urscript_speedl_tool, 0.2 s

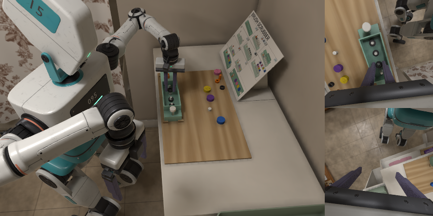R -104 642 350, 0 100 0, 42 0 91, 128. L 18 845 915, -1 100 0, -100 -1 8, 25. Base. Camera 926, -2 73 68, 100 2 0

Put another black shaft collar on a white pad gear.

speedl(in_tool([0.000, 0.000, 0.000, 0.00, 0.00, 0.00]), a=5) # right
rq_move(0) # right
speedl(in_tool([-0.002, -0.002, 0.021, 0.03, -0.01, 0.00]), a=5) # left
rq_move(254) # left
set_base([0.000, 0.000, 0.00])
